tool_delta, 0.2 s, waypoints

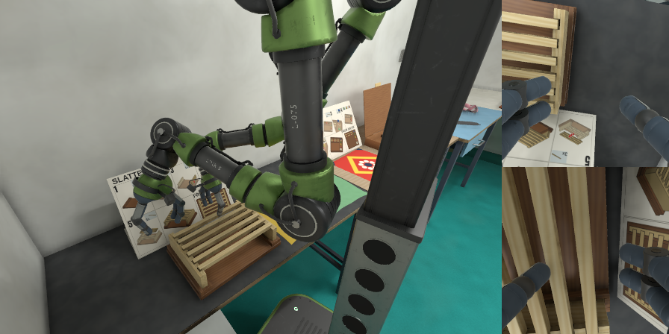R -149 597 735, -3 100 2, -64 -4 76, 58, tips 0 -39 145, 12 36 147, -12 36 147. L -240 461 503, 0 100 0, -74 0 -68, 58, tips 0 38 145, 12 -37 146, -12 -37 146. Base. Camera 734, -1 51 86, 100 2 0

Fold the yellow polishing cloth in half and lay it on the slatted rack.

R497500499500500500501t500500500i500500500m500500500 L500497499500500500501t500500500i500500500m500500500 B471392500
